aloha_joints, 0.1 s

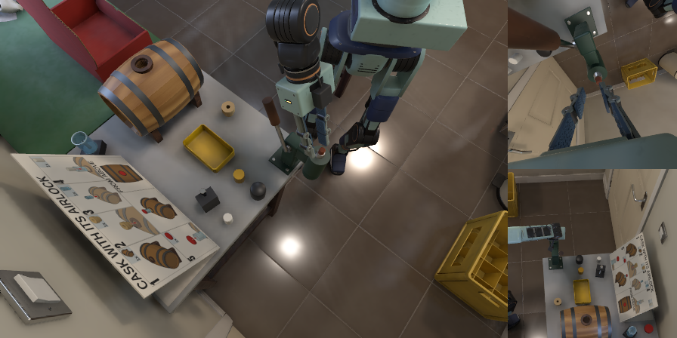R joints 83 41 56 115 -12 38 -77, 447 -183 1021, 28 33 -90, -77 63 0, 34. Torso joints 445. Camera 765 -282 1610, -37 -5 -93, -14 99 0
[1.452, 0.709, 0.983, 2.000, -0.207, 0.668, -1.337, 0.25, 0.445]

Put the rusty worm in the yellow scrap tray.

[1.515, 0.707, 1.024, 2.082, -0.163, 0.596, -1.342, 0.25, 0.445]
